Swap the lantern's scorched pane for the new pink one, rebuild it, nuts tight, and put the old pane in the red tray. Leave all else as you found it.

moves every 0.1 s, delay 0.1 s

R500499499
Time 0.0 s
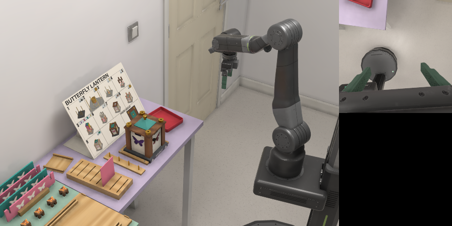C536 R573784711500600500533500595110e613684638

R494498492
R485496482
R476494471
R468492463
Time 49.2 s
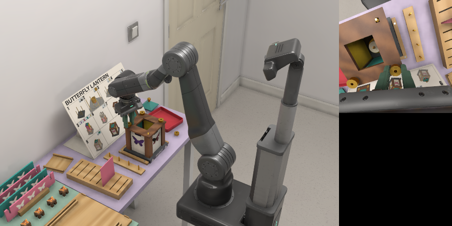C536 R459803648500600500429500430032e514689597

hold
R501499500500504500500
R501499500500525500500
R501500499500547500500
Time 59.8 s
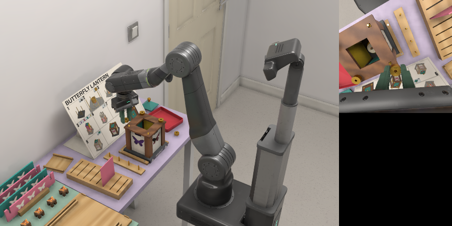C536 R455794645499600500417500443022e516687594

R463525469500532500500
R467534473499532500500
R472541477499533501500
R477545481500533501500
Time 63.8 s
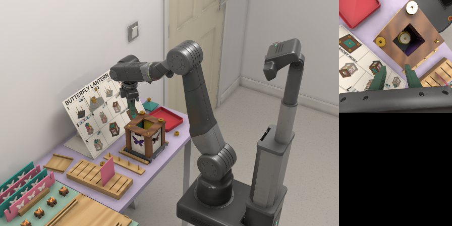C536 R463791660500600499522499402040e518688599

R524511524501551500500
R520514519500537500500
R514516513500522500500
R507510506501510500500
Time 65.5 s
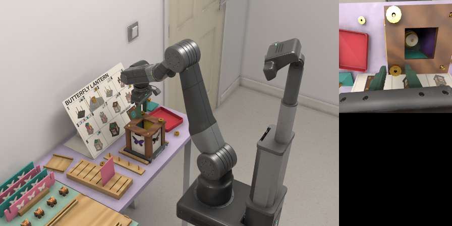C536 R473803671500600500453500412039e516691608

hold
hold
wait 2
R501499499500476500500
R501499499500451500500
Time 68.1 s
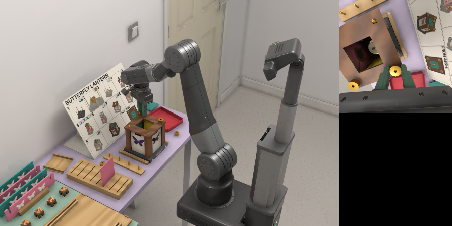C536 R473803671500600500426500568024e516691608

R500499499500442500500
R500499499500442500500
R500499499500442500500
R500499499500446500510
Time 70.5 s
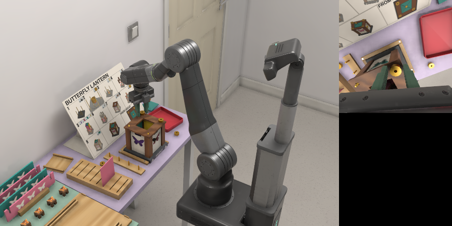C536 R473803670500600500585500553034e516691608

R501499499500558500500
R500499499500558500500
R500499499500558500500
R501499499501557501500
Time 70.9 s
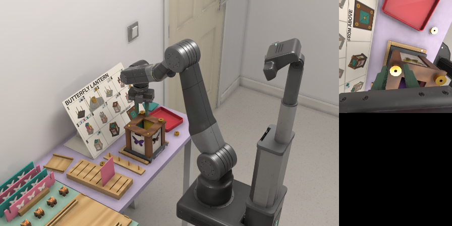C536 R473803670501600500595499468034e516691608

R501499499501557501500
R501499499500558500500
R500500500500558500500
R500500499500558500500
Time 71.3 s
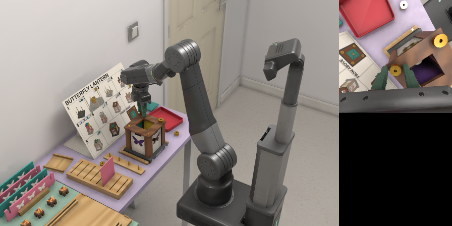C536 R473803670500600500535500406034e516691608

R501499499500558500500
R501499499500554500466
R501499499500533501500
R501499499501511500500
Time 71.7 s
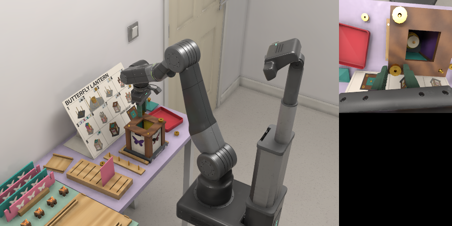C536 R473803670500600500456500410034e516691608

hold
R501499499500500500500
hold
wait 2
R501499499500475500500
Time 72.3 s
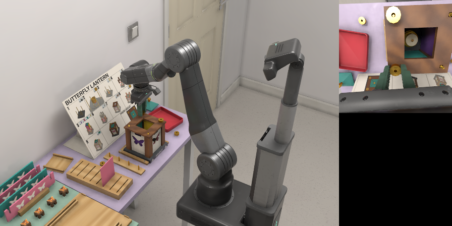C536 R473803671500600500452500412023e516691608

R501499499500450500500
R501499499500443500500
R501499499500443500500
R501499499500442500500
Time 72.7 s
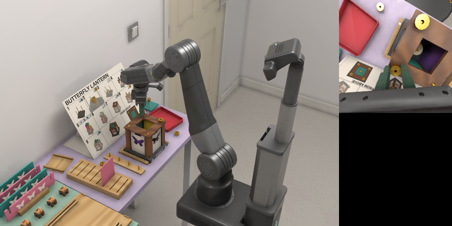C536 R473803670500600500499500400023e516691608

R501499499500442500500
R501499499500442500500
R501499499500442500500
R500499499500442500500
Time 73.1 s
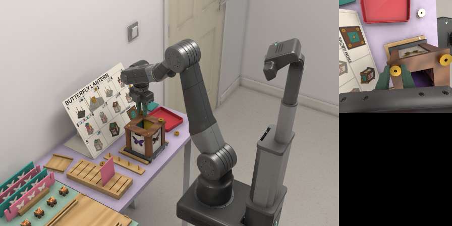C536 R473803670500600500583500445023e516691608

R500499499500442500500
R500499499500442500500
R500499499500442500500
R500499499501443500500
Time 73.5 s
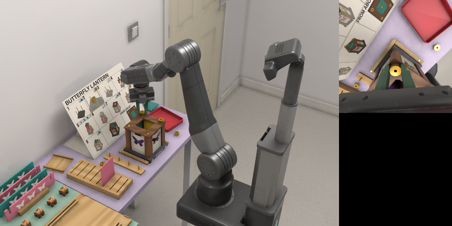C536 R473803670500600500596500530023e516691608

R500499499501443500500
R500499499500442500500
R500499499500442500500
R500499499500442500500
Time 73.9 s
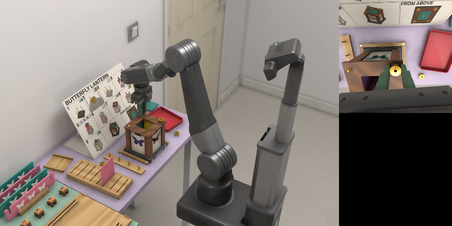C536 R473803670500600500538500592023e516691608

R500499499501442500500
R500499499501442500500
R500499499500442500500
R500499499500442500500
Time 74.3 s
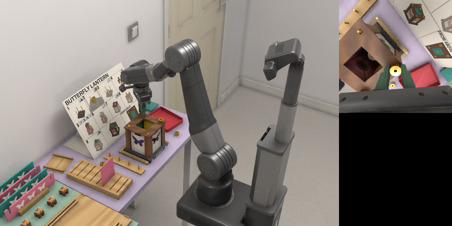C536 R473803671500600500452500588023e516691608

R500499499500442500500
R500499499500442500500
R500499499500442500500
R500499499500442500500
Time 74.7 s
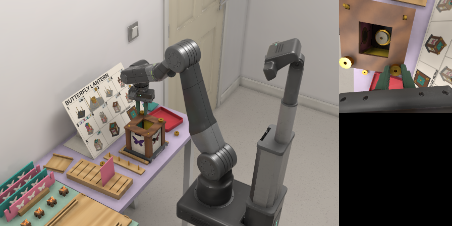C536 R473802671500600500402500518023e516691608

R500499499500446500511
R500499499500467500500
R500499499500489500500
hold
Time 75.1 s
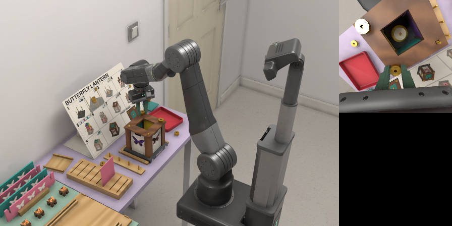C536 R473802671500600500414500449023e516691608

hold
hold
hold
hold
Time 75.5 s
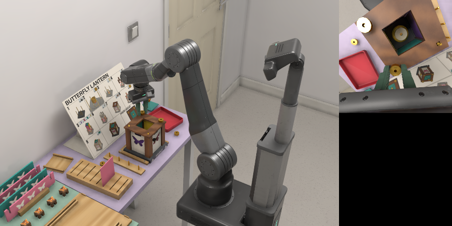C536 R473802671500600500415500447034e516691608

R501499499500504500500
R501499499501525500500
R501500499501546500500
R501500499500556500500
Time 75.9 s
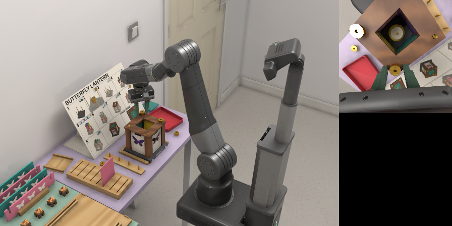C536 R473802671500600500404501471034e516691608

R501499499500558501500
R501499499500558501500
R501499499500558500500
R501500499500558500500
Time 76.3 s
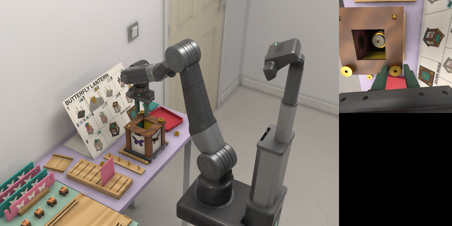C536 R473802671500600500417500556034e516691608

R501500499500557500500
R501499499500557500500
R500499499500558500500
R500499499500558500500
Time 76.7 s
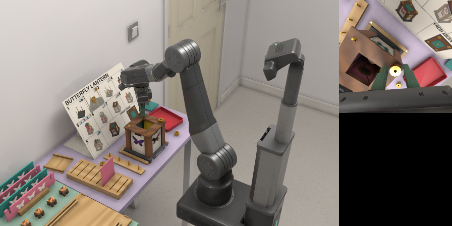C536 R473802671500600500490500600034e516691608

R501500499500558500500
R501500499500558501500
R501499499500558501500
R501499499500558500500
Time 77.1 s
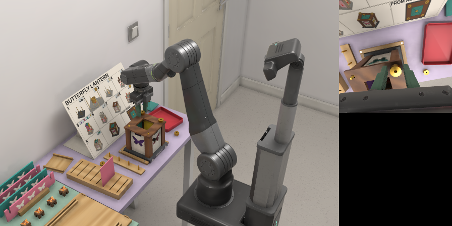C536 R473803671500600500571500570034e516691608

R501499499500557500500
R500500499500557500500
R501499499500558500500
R501499499500558501500
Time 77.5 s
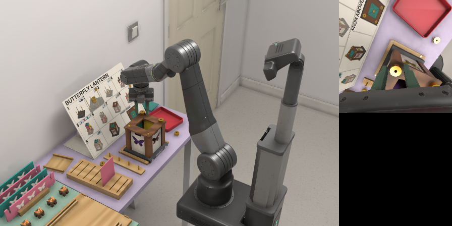C536 R473803670501600500599499490034e516691608

R501499499500558501500
R501500499500558500500
R500500499500558500500
R500499499500558500500
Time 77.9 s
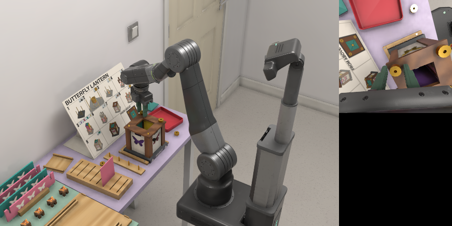C536 R473803670500600500555500416034e516691608

R501499499500558500500
R501500499500557500500
R501500499501553500466
R500499499501533500500
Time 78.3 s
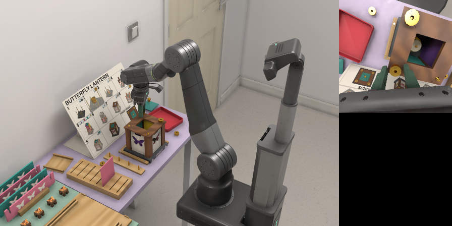C536 R473803670500600500471500404034e516691608

R500499499500512500500
hold
hold
R501499499
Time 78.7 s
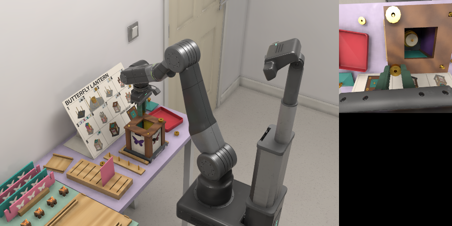C536 R473803671501600500452500412022e516691608

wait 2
R501499499500475500500
R501499499500450500500
R501499499500443500500
R501499499500443500500
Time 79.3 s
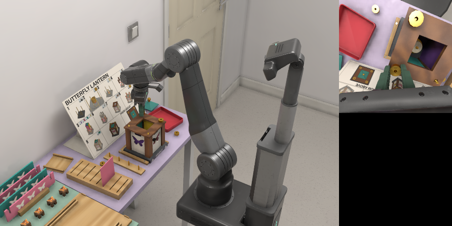C536 R473803670500600500499500400022e516691608

R501499499500442500500
R501499499500442500500
R501499499500442500500
R501499499500442500500
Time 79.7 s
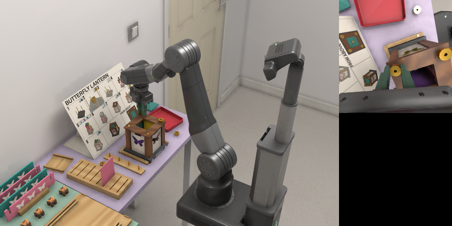C536 R473803670500600500577500436022e516691608

R501499500500442500500
R501499500500442500500
R501499500500442500500
R500499500500442500500
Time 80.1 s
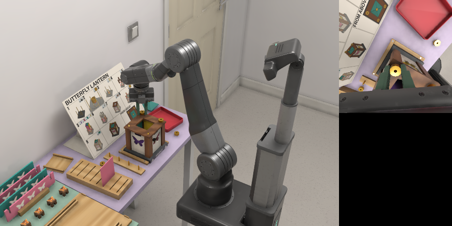C536 R473803670500600500598500519022e516691608

R500499500500443500500
R500499500500443500500
R500499500501442500500
R500499499501442500500
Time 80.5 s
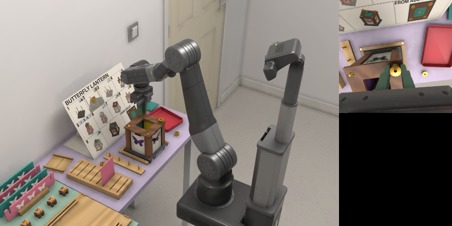C536 R473803670500600500548500588022e516691608

R500499499500442500500
R500499499500442500500
R500499499501442500500
R500499499501442500500
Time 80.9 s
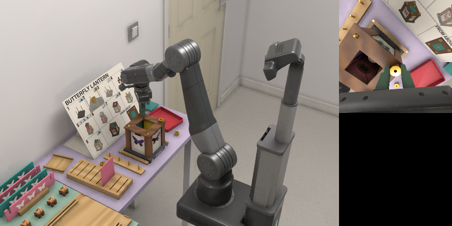C536 R473803671500600500462500593022e516691608

R500499499501442500500
R500499499501442500500
R500499499500442500500
R500499499500442500500
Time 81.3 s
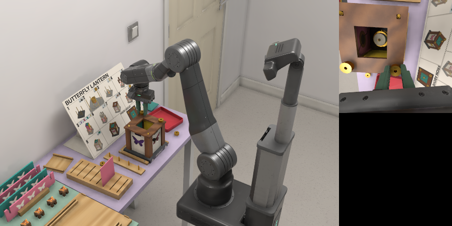C536 R473803671500600500404500529022e516691608

R500499499500442500500
R500499498500446500512
R501499498500467500500
R501499499500489500500
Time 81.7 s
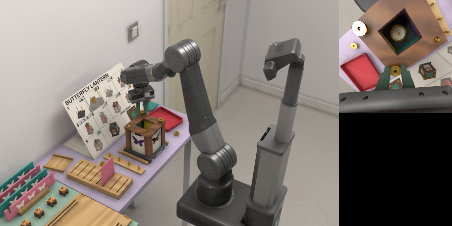C536 R473803671500600500413500451022e516691608

hold
R501499499500504500500
R501499499500525500500
R500499499500547500500
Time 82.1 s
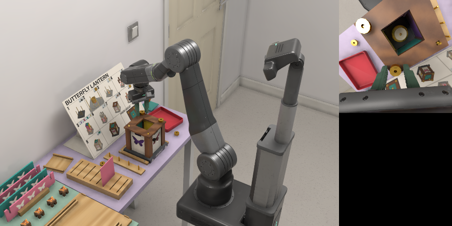C536 R473802670501600500411500454034e516691608

R500499499500556500500
R501499499501558500500
R501499499501558500500
R501499499500558501500
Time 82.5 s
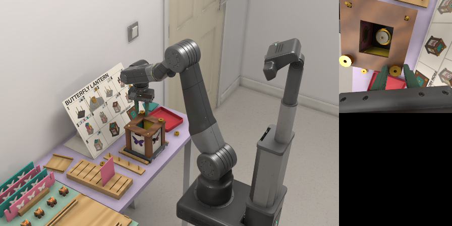C536 R473802671501600500407500536034e516691608

R501499499500558501500
R501499499500558500500
R500499499500558500500
R500500499500558500500
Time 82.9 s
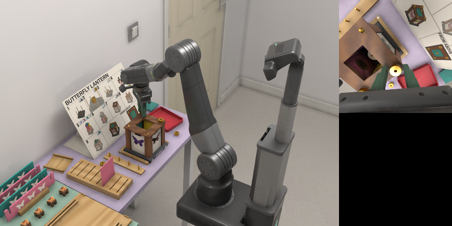C536 R473802670500600500469500595034e516691607

R501499499500558500500
R501499499500554500466
R501499499500534500500
R501500499500512500500
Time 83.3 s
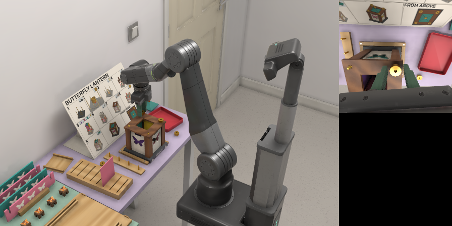C536 R473802670500600500548500588033e516691607

hold
R501499499500496500500
R501499499500475500500
R501499499500453500500
